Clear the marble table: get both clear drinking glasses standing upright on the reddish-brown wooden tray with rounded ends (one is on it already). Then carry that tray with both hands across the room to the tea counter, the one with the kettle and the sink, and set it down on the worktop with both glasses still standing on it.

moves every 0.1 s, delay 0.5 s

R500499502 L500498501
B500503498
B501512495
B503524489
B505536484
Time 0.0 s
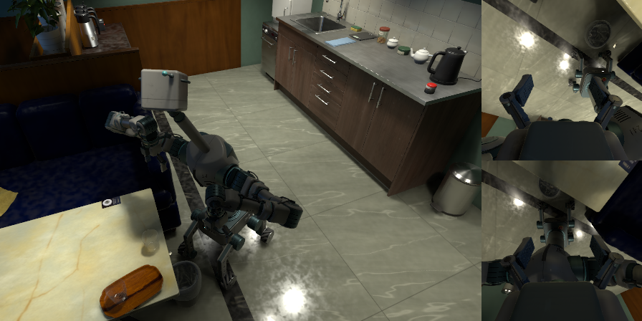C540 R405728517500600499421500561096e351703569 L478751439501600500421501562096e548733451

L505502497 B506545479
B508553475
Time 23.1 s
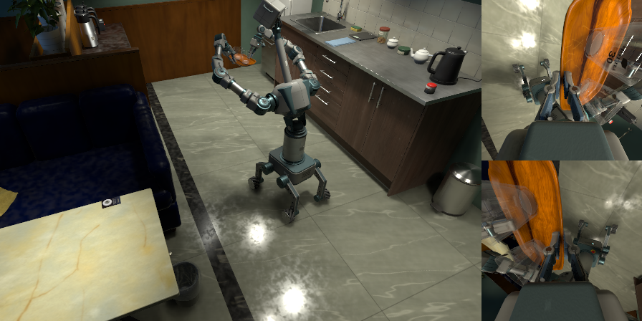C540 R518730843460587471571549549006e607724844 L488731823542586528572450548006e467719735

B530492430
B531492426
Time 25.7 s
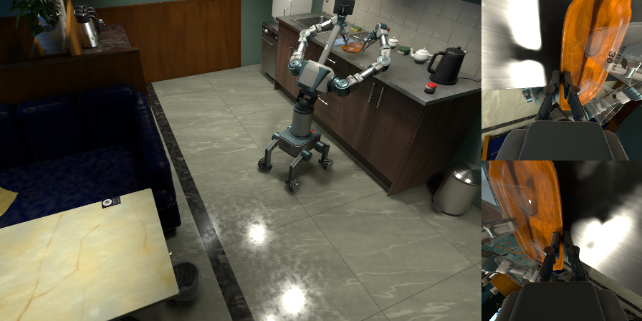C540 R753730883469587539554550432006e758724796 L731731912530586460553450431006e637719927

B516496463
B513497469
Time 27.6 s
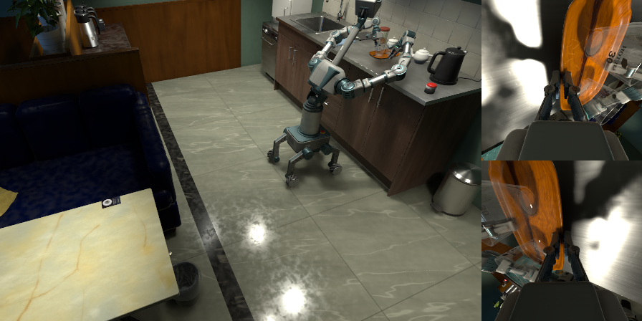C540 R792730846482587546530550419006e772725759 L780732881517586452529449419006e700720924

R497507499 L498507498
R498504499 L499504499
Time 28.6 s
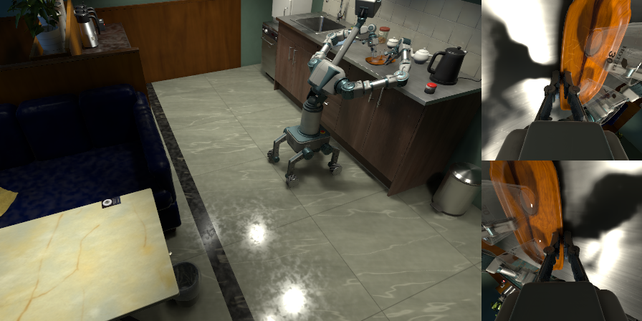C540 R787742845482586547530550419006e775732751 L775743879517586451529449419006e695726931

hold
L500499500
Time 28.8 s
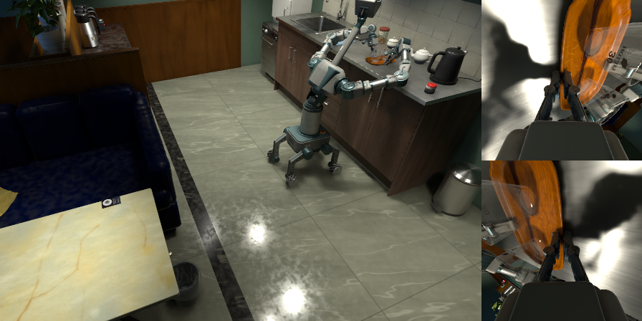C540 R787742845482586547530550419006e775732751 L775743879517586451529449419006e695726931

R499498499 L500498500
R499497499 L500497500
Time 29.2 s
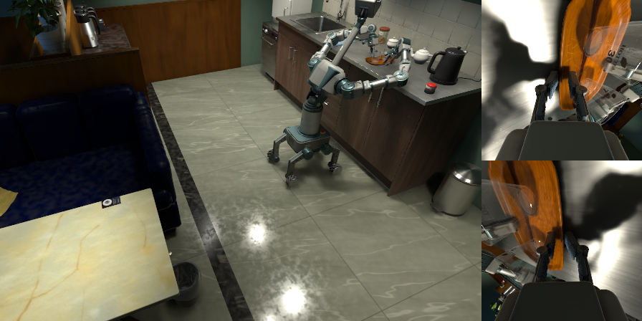C540 R787742844482587547530550419024e775732752 L775743878517586452529449419024e696726931

R501486493 L497487505e501493496
R503480489500501498500e497491498 L495480509501499499500
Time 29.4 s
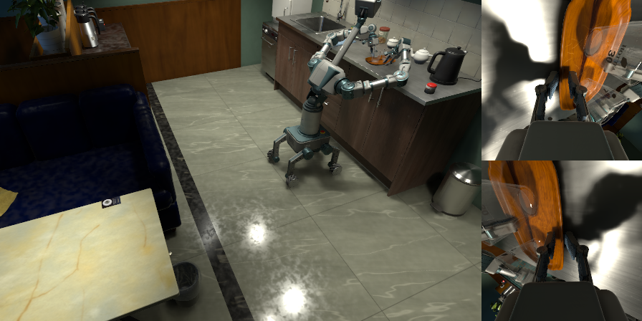C540 R787742844482587547530550419024e775732752 L775743878517586452529449419024e696726931

R505473485501502496500e494486494 L494472513502497496500
R506465482503504493500 L493465516503496493500
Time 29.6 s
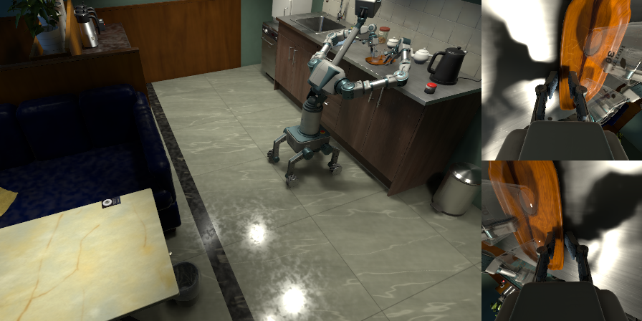C540 R787742845482587547530550419024e775732752 L775743879517586452529449419025e696726930

R508461480504506491500 L493462520503494491500
R508463481503506491500 L493463519503494491500
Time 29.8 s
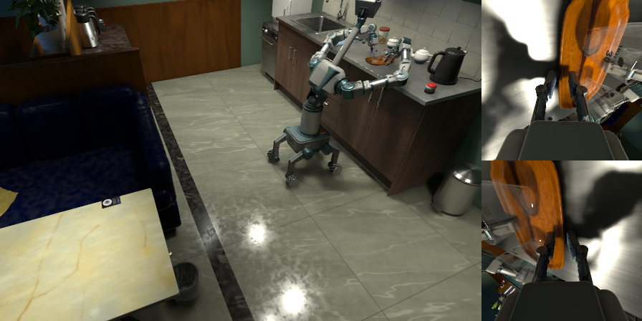C540 R787741844482587546530550419025e774732752 L775742879517586452529449419026e696725930

R505470484502504492500 L493470515503495493500
R503481490502503495500 L496481509502497495500
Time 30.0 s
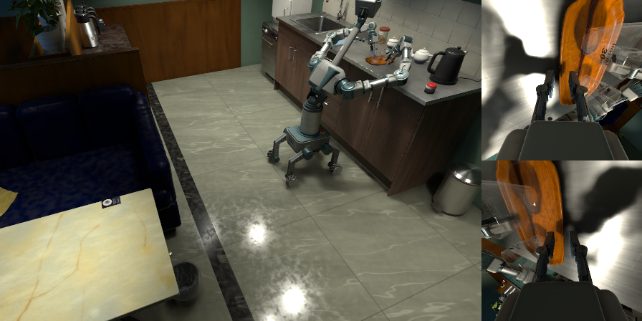C540 R788738843483587546530550418026e774730751 L775739881517586452529449419026e694722930

R501492496
R500498499 L500498500
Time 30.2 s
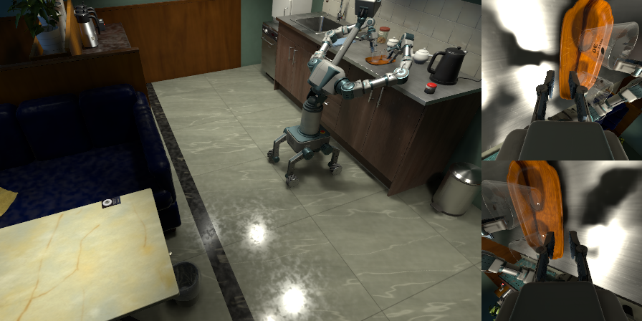C540 R790730838489587549530550419026e772726749 L773731885523586455529450419026e692720930

hold
hold
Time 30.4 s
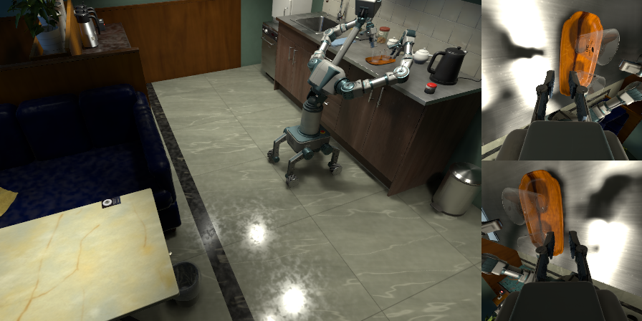C540 R791723835495586551530550419026e770722746 L772725889530585457529449419026e688718931

hold
hold
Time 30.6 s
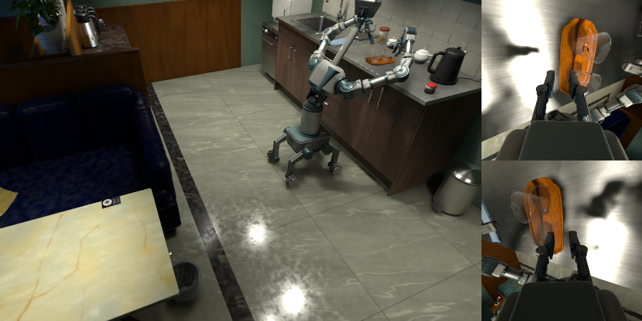C540 R792717832502585553530550419026e769720744 L771718892536584460529449419026e686716931

L500499498
R499499499
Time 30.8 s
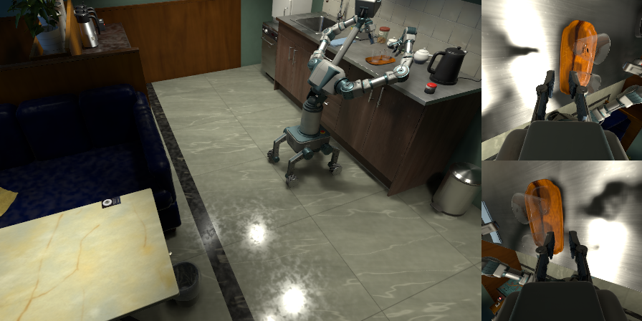C540 R793717832502585553530550419026e769720744 L771719892536584460529449419026e686716931

hold
L499499499
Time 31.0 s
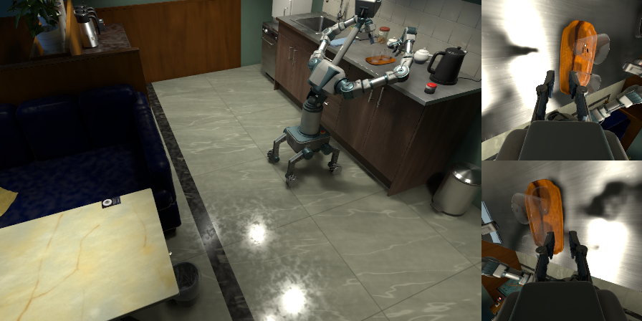C540 R793717832502585553530550419026e769720744 L771718892536584460529449419026e686716931

R499499499
hold
hold
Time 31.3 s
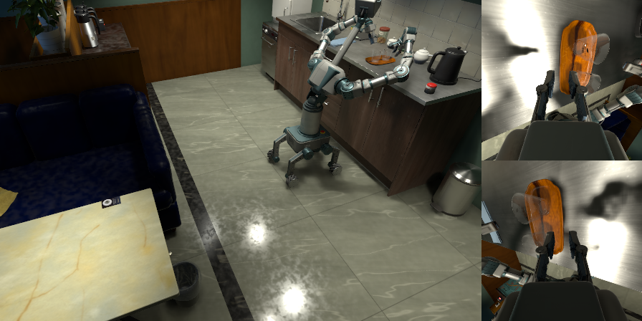C540 R793717832502585553530550419026e769720744 L771718892536584460529449419026e686716931

hold
hold
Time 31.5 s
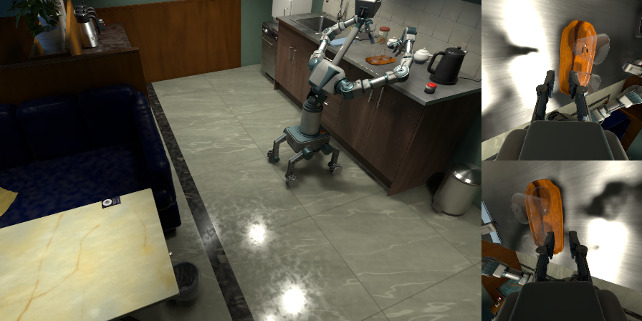C540 R793717832502585553530550419026e769720744 L771718892536584460529449419026e686716931

hold
hold
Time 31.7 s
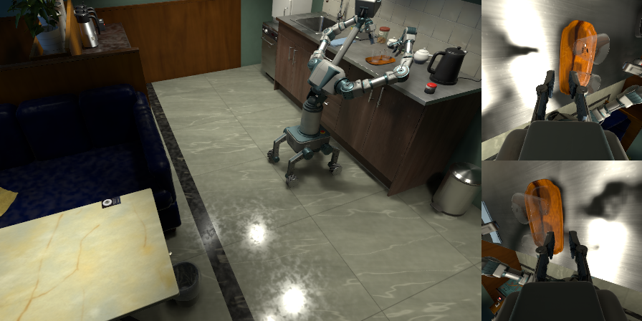C540 R793717832502585553530550419026e769720744 L771719892536584460529449419026e686716931

hold
hold
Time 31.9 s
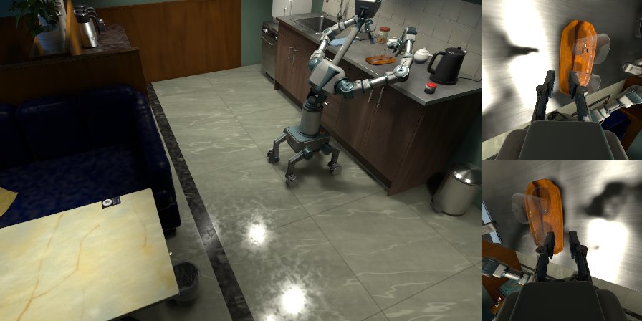C540 R793717832502585553530550419026e769720744 L771719892536584460529449419026e686716931

hold
hold
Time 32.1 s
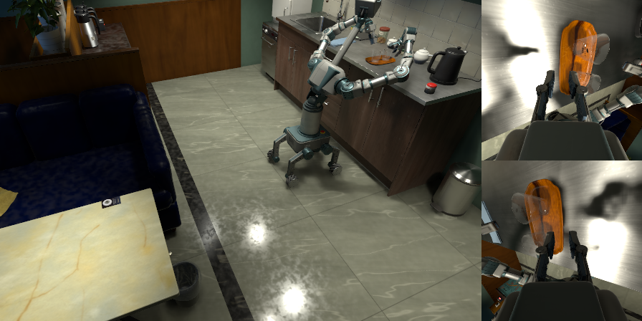C540 R793717832502585553530550419026e769720744 L771719892536584460529449419026e686716931

done
